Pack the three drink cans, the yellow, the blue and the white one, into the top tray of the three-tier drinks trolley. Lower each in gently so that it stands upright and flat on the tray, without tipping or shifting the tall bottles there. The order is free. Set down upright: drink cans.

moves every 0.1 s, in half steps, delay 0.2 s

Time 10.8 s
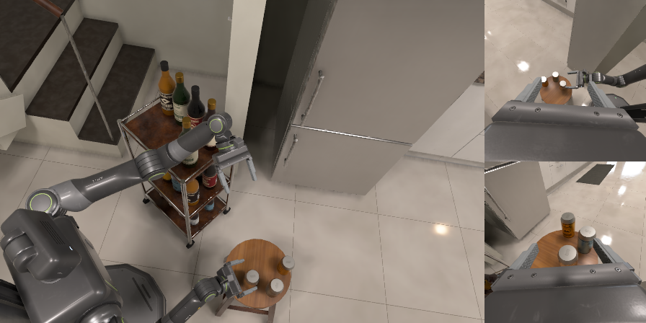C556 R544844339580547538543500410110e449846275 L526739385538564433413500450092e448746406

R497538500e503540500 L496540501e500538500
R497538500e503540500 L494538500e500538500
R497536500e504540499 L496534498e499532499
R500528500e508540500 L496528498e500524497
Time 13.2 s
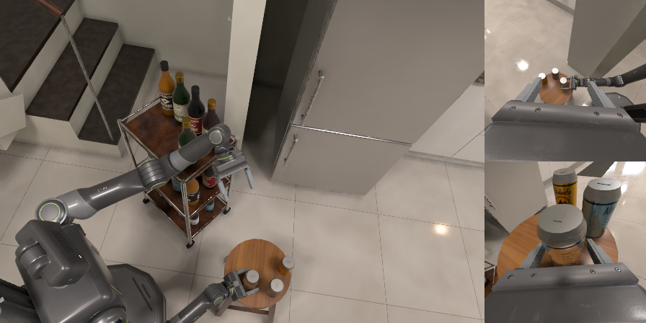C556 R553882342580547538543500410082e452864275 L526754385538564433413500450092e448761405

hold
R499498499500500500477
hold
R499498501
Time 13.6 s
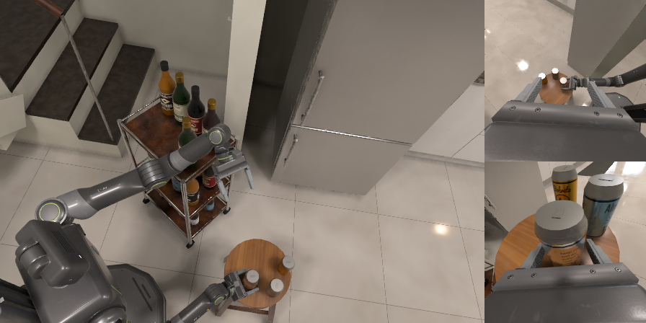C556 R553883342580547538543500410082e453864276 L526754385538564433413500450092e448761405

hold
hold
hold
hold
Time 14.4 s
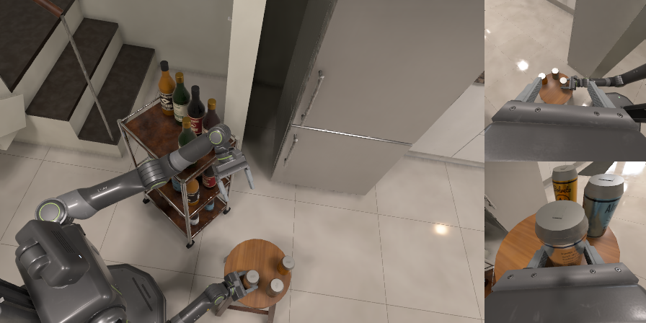C556 R553883343580547538543500410065e453864276 L526754385538564433413500450092e448761405

hold
hold
hold
hold
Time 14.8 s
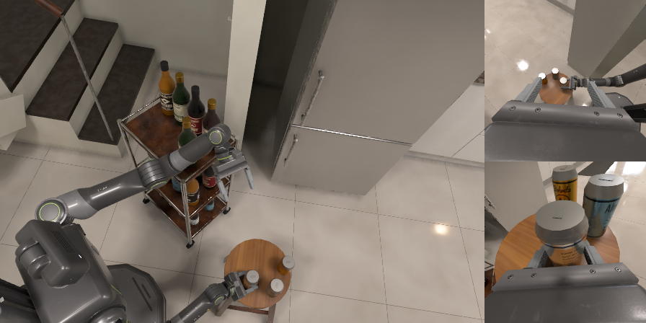C556 R553883343580547538543500410064e453864275 L526754385538564433413500450092e448761405

hold
hold
R500498500
hold
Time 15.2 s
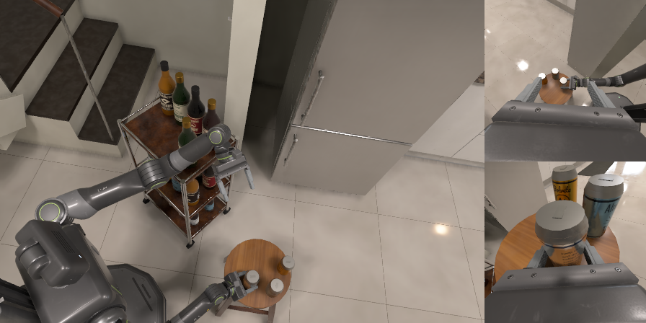C556 R553883342580547538543500410064e453864275 L526754385538564433413500450092e448761405

hold
R500490500
R500480503500498500500
R498460507501494499500
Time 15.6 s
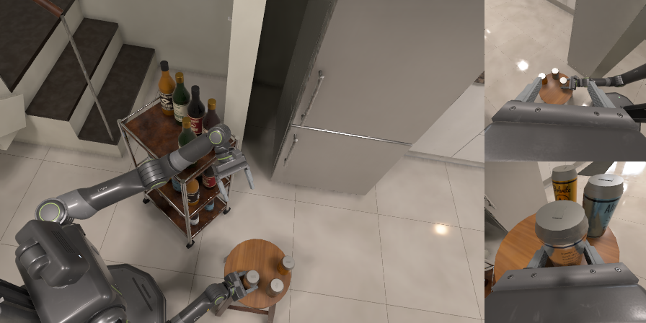C556 R554883342580547538543500410064e453863275 L526754385538564433413500450092e448761405

R497444511501490499500
R496426520499482499500
R496416528500474500500
R495412537500468500500
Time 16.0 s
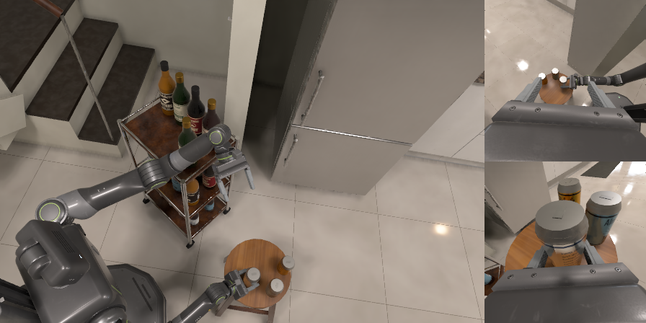C556 R553875344577547543548501413064e455863275 L526754385538564433413500450092e448761405

R492414539500464500500
R489412542500462500500
R488412540500462500500
R486412539500464500500
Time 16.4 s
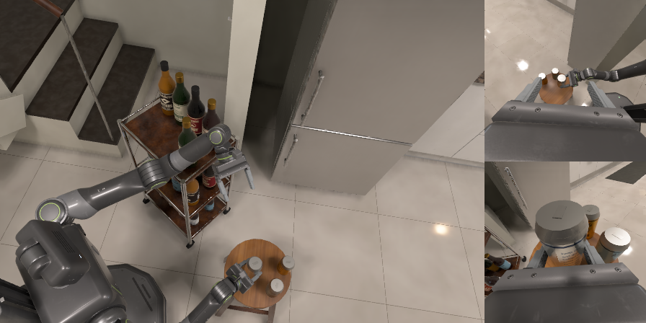C556 R552857352564548560569500427064e467860273 L526754385538564433413500450092e448761405

R485414535500464500500
R484418530500464500500
R483422529500464500500
R483422526500464500500
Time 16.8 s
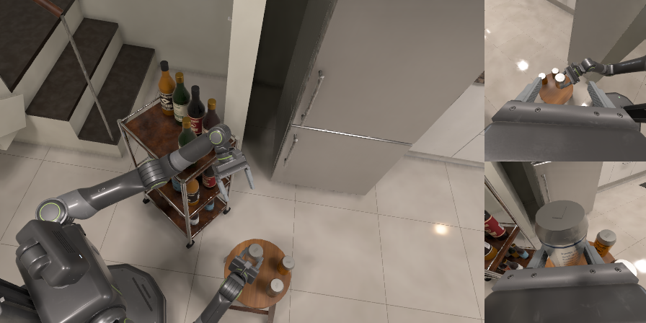C556 R549838360544548575586500449064e483853272 L526754385538564433413500450092e448761405

R482424524500464500500
R480424523500464500500
R480424520500464500500
R479424519500464500500
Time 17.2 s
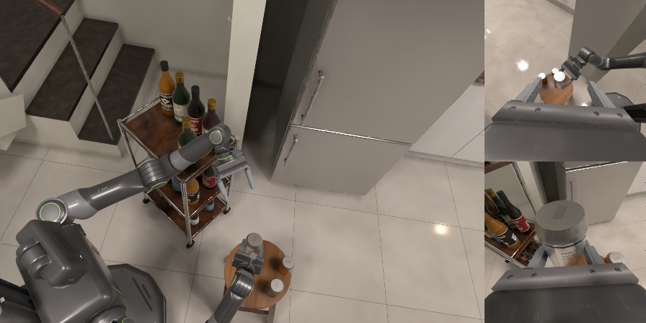C556 R546822366522549584597500475064e497842273 L526754385538564433413500450092e448761406

R478424517500464500500
R478424517501464499500
R478428514501464499500
R477432513503466500500
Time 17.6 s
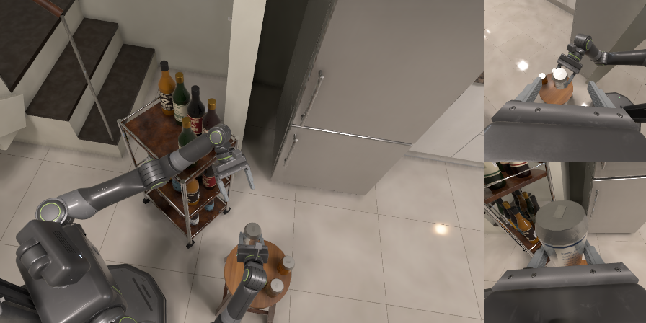C556 R541806370498550587600500503064e509830278 L527754385538564433413500450092e448761406

R477436513503466500500
R478440511503468500500
R481444512501470501500
R481450512501474501500
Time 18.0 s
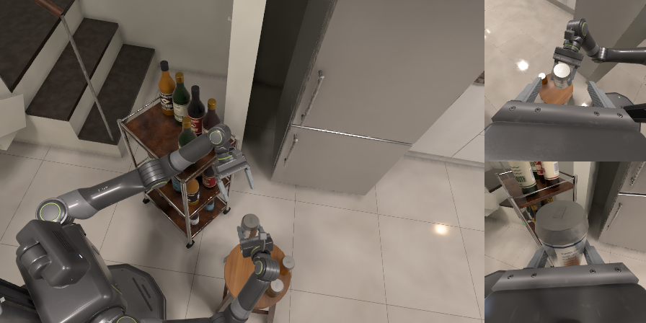C556 R537792373474548584596500529064e516818286 L526754385538564433413500450092e448761406

R481454514503480500500
R482460516501486499500
R484466515500490500500
R487476512
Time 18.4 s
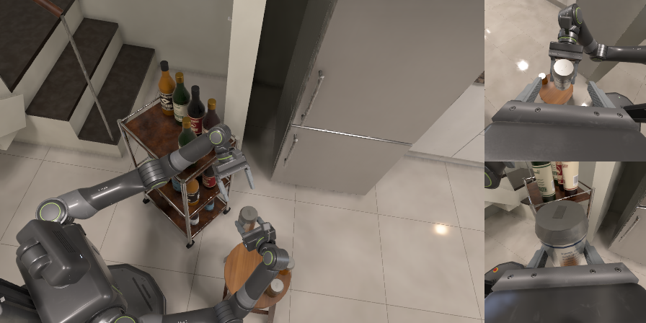C556 R533782376459547578589500546064e519808294 L527754385538564433413500450092e448761406

R491486508500498500500
R496492504
hold
hold
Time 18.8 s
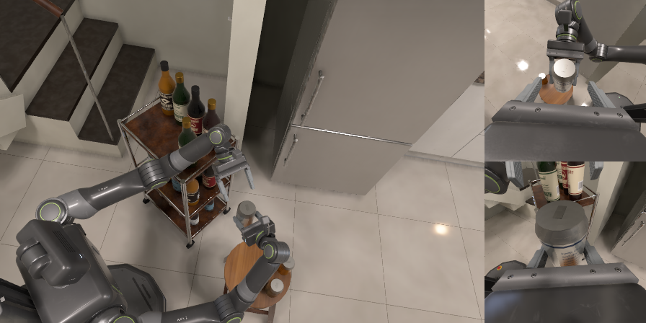C556 R531778378456547576587500550064e520804298 L526754385538564433413500450092e448761406

hold
hold
R496496498
R494496500
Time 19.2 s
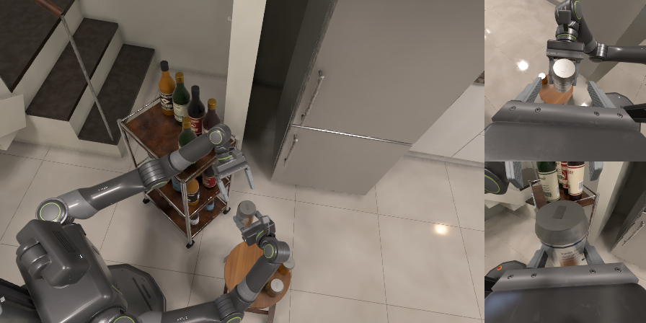C556 R531778378456547577587500550064e520804299 L526754385538564433413500450092e448761406

hold
hold
hold
L498504494
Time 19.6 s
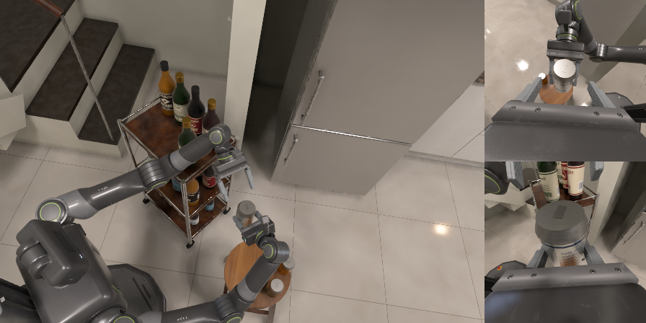C556 R531778378456547577587500550064e520804299 L526754385538564433413500450092e448761406

L504510486
L510520475
L518530466501500499490
L519534461
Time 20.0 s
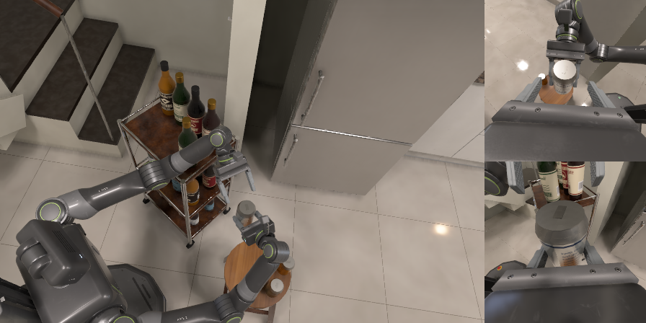C556 R531778378456547577587500550064e520804299 L528756384538564433413500450092e449762405

L518534463
L513528470
L508522476
L504514483
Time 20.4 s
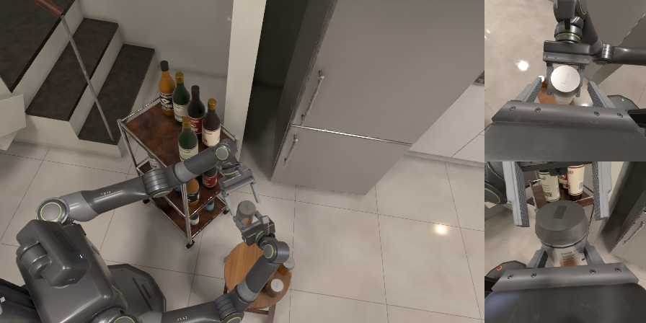C556 R531778378456547577587500550064e520804299 L533763375538565434413500451092e451767400

L501508489
hold
hold
L494498500499500499477
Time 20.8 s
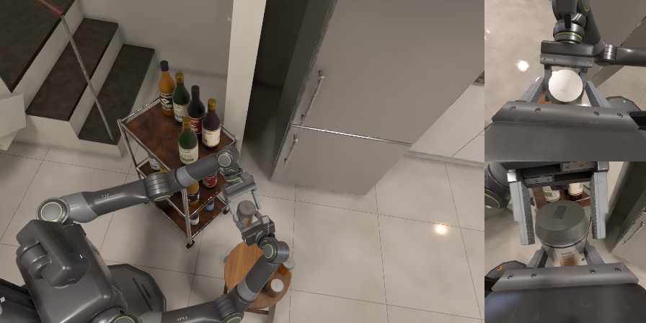C556 R531778378456547577587500550064e520804299 L535766372538565434413500450082e452770397

hold
hold
hold
hold
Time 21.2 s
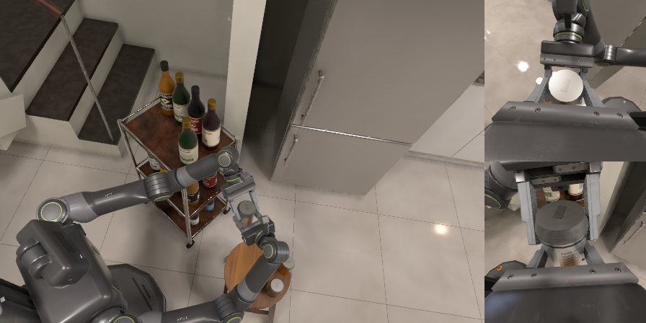C556 R531778378456547577587500550064e520804299 L535766372538564433413500450065e452770397

hold
L494498500500500500490
hold
hold
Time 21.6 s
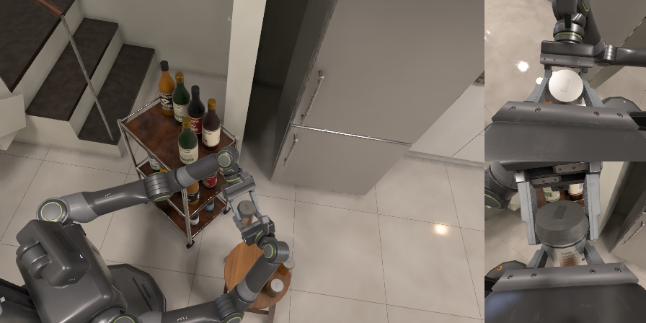C556 R531778378456547577587500550064e520804299 L535766372538564433413500450065e452770397

L496496501
hold
hold
L494498500
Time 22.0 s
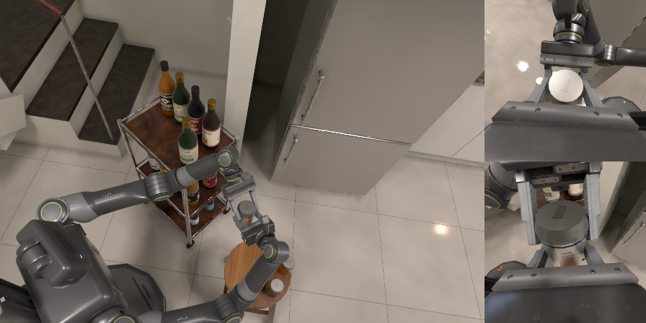C556 R531778378456547577587500550064e520804299 L535766372538564433413500450064e452770397

hold
hold
R497498500500500500523
hold
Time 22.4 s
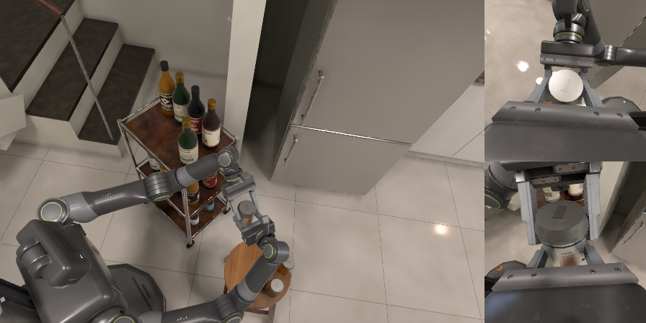C556 R531778378456547577587500550064e520804299 L535766372538564433413500450064e452770397

hold
hold
hold
hold
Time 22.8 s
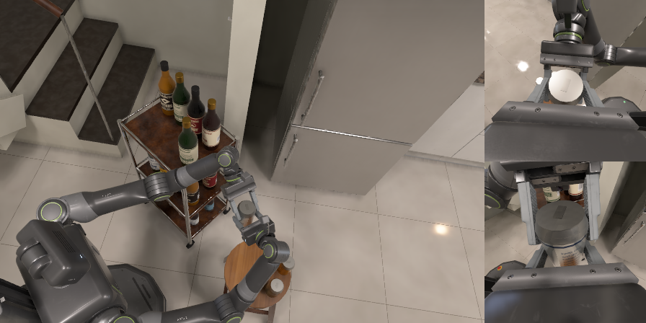C556 R531778378456547577587500550074e520804299 L535766372538564433413500450064e452770397

hold
hold
R497502497 L493494504
R500508492 L490490509
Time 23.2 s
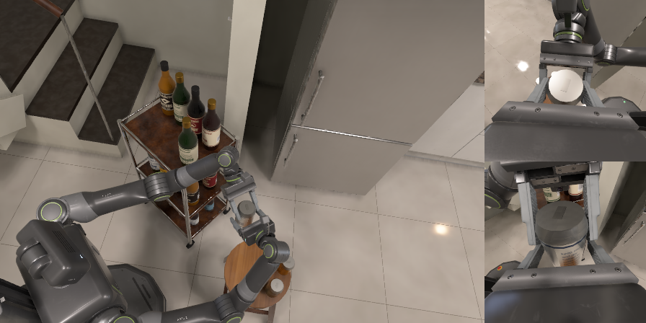C556 R531778378456547577587500550087e520804299 L535766372538564433413500450064e452770397

R507518483500502500500 L482484519
R513532472499504499500 L471474531499496499500
R515542465497510497500 L460460539497490497500
R518550463496520498500 L447446542495486497500
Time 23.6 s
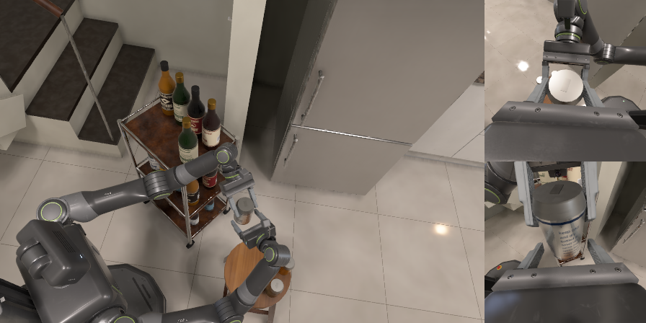C556 R533782376457547577587500549087e520806297 L533764375539564434413500450064e452769399

R519554464495528497522 L435436539493482495500
R519550470492530497500 L428430537493476495500
R518546476492532497500 L424430538492476494500
R518544481493534498500 L421434541492480494500
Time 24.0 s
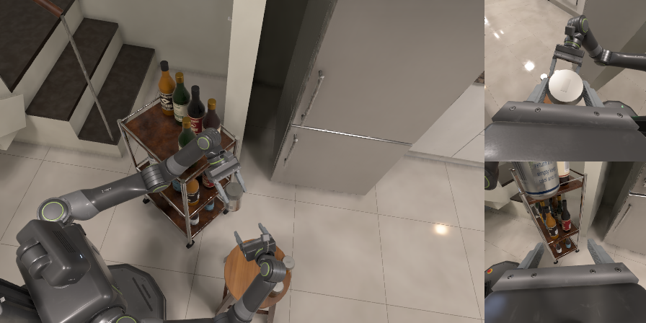C556 R538793368471551581594500534087e518814285 L521752384549560437421501439064e448774408

R521544484494536500500 L420440542492482494500
R524544484494536500500 L417446545493484493500
R524544484496534498500 L412456549495486494500
R525544486497534500500 L408466553496488496500
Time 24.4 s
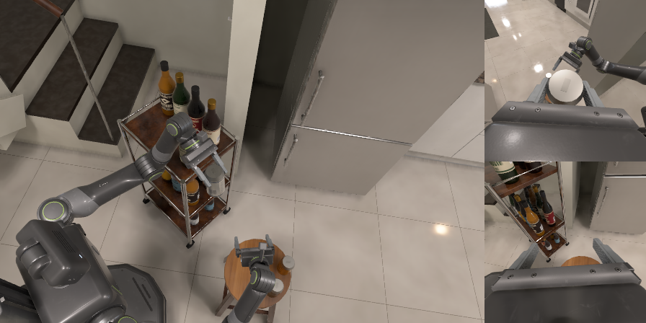C556 R543804364494555583600500507109e515822276 L504739393561555443431501427064e440774420

R526544487497536500500 L408480556499488499500
R526542487500536500500 L408494556500488500500
R525542486500534500500 L408506556500488503500
R525542483500536500500 L410518559501488504500
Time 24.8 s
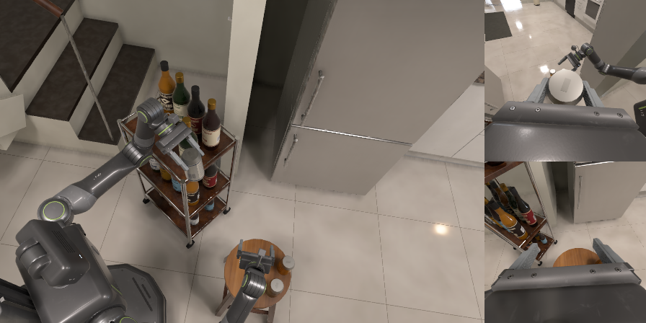C556 R549814361516557581598500480109e509829271 L484733405568552448439501421064e427773435

R524540482500536500500 L414530563502486506500
R524540479500536500500 L421538568504486507500
R523540477499534499500 L429542574505486509500
R521542476500534500500 L437546577505486509500
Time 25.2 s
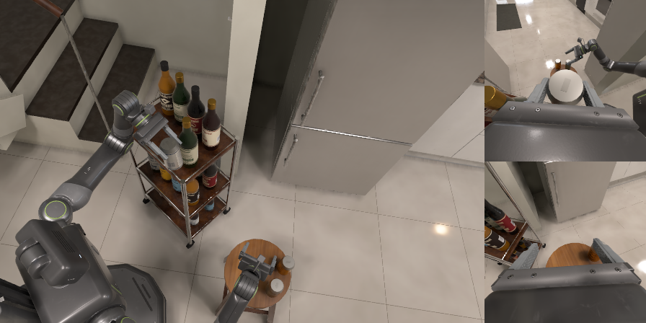C556 R555823357537557573589501455109e503837270 L465739418571556457448500415064e406776448

R523542474501536499500 L447550582505484509500
R521542473501536499500 L460552587505484509500
R520542469501536499500 L475554589504482507500
R522544464502536496500 L492556587502482506500
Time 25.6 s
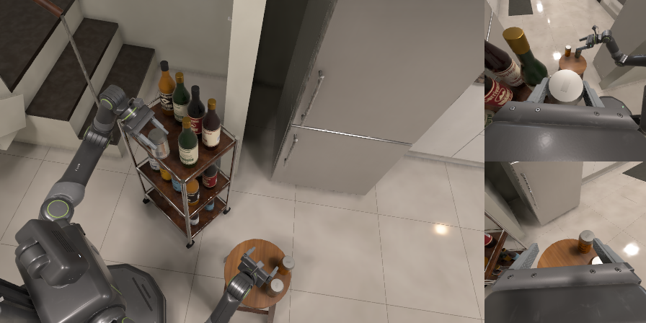C556 R560833352556556561574500433109e495844271 L453750436571562467458500409064e383780455

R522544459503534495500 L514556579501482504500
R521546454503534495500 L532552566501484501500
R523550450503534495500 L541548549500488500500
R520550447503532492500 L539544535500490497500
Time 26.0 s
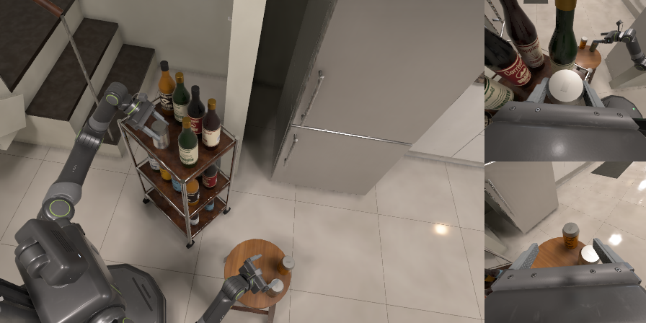C556 R565843344571554545553500415109e486851272 L453763455572565477470500405064e373786455

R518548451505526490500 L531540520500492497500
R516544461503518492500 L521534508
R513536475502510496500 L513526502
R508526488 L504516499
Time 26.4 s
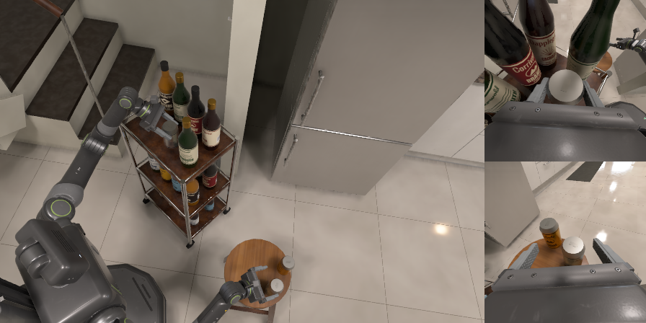C556 R570854334582548530534500406109e477856270 L460774462574565482476500403064e377794454

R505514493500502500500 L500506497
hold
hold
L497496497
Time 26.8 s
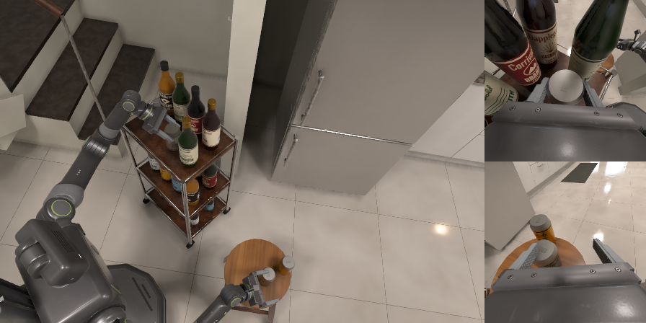C556 R571859331584547527531500405109e475857269 L462778463574565482476500403064e377797453

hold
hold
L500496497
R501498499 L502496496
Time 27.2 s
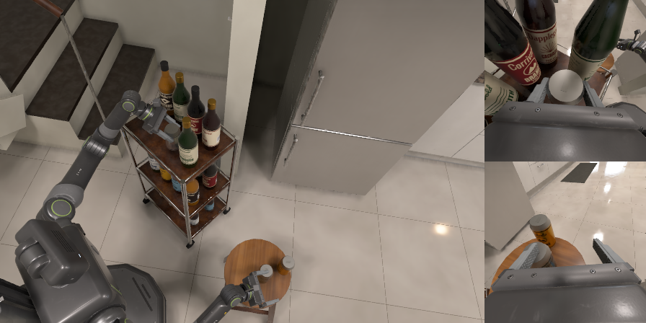C556 R571859331584547527530500405109e475857269 L461778463574565482476500403064e377797453

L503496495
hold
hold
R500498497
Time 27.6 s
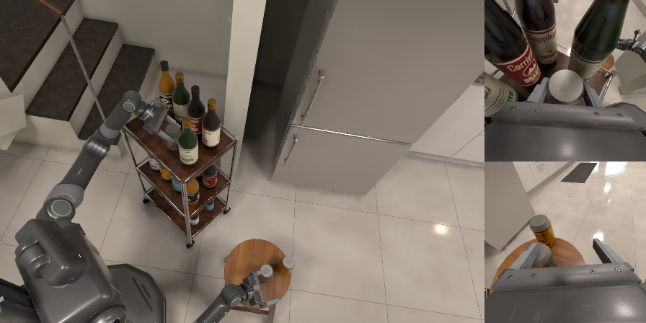C556 R572859331584547527531500405109e475857269 L462778462574565482476500403064e378797453

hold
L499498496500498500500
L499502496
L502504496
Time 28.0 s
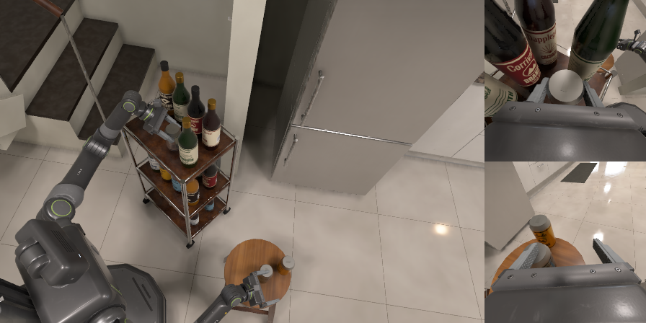C556 R572859331584547527531500405109e475856269 L462778462574565482476500403064e378797453

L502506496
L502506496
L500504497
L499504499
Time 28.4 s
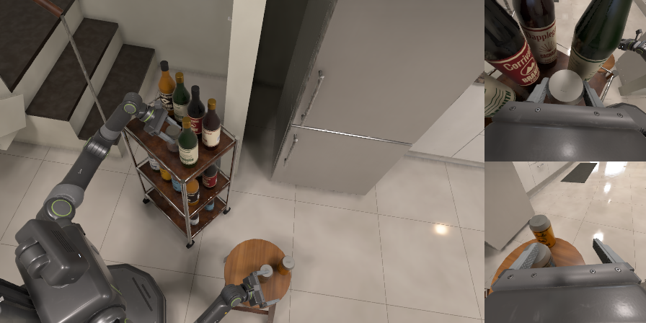C556 R572859331584547527531500405109e475856269 L463780462574565482477500403064e378798452

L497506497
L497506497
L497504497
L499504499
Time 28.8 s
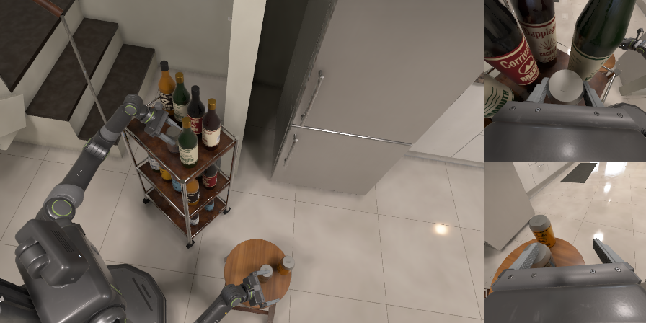C556 R572859331584547527531500405109e475856269 L463782462574565482477500403064e377800452

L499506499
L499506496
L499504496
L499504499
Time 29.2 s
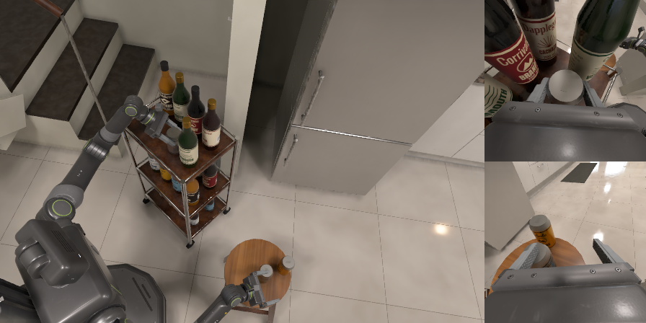C556 R572859331584547527531500405109e475856269 L463784462574565482477500403064e376801452

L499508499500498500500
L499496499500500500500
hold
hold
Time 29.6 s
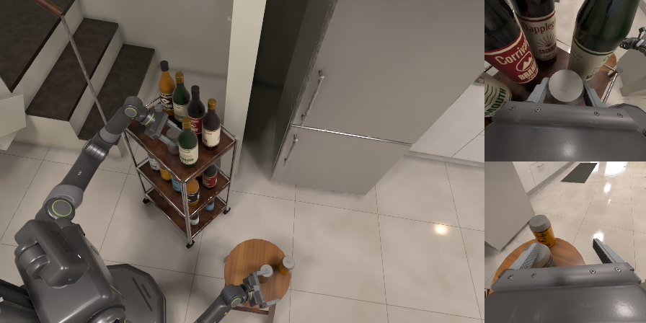C556 R572859331584547527531500405109e475856269 L463784462575564483478500403064e376802451

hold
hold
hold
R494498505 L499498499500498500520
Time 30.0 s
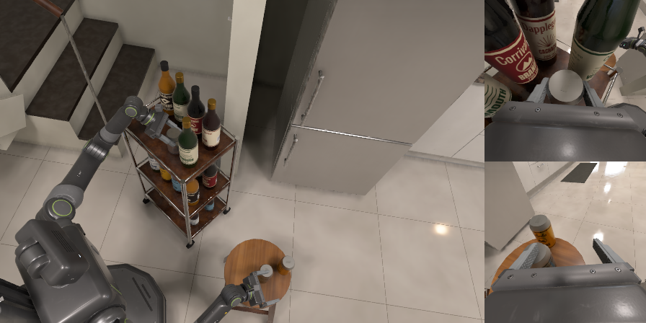C556 R572859331584547527531500405109e475856269 L463784462575564482477500403064e376801451

R488498513
R480496529501498499500
R472494541500494497500
R470496548502492496500
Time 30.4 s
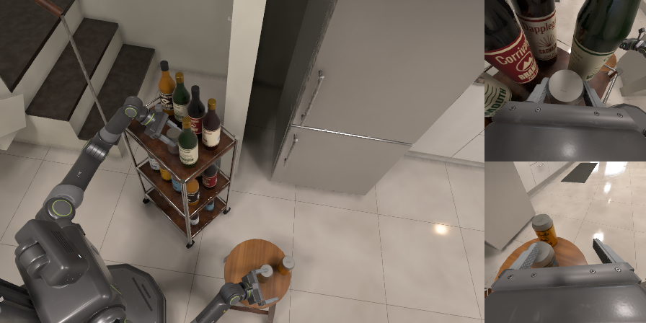C556 R570859333584547527531500405109e474857270 L463784462575564483478500403070e376802451

R475504547502494496500
R484524536 L499498496
R493540525
R502558514
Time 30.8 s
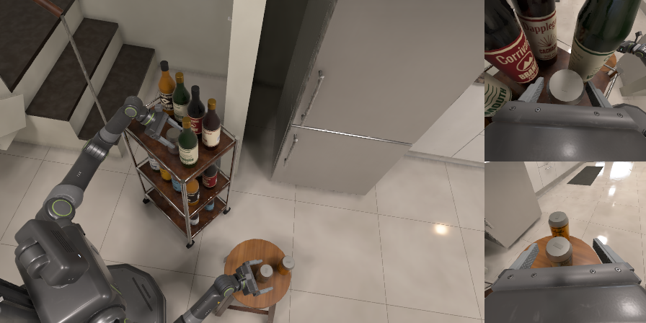C556 R564859344584545531535500406109e468859279 L463784462575564483478500403084e376802451

R509568508500502503472
R514566504498502504500
R515556502
R513544502
